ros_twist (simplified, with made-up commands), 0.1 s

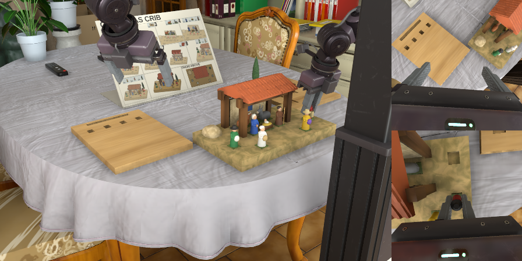R 183 -140 831, 26 0 -97, -1 -100 0, 19. L 278 317 991, 30 -44 -85, -83 -56 0, 110. Base. Camera -487 718 1252, 74 -52 -42, -58 -81 -2

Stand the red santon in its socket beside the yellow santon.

right_twist: {linear: {x: 0.000, y: -0.001, z: -0.015}, angular: {x: 0.00, y: 0.00, z: 0.00}}
right_gripper: {position: 0.000}
left_twist: {linear: {x: 0.000, y: 0.000, z: 0.000}, angular: {x: 0.00, y: 0.00, z: 0.00}}
left_gripper: {position: 0.110}
cmd_vel: {linear: {x: 0.000, y: 0.000}, angular: {z: 0.00}}
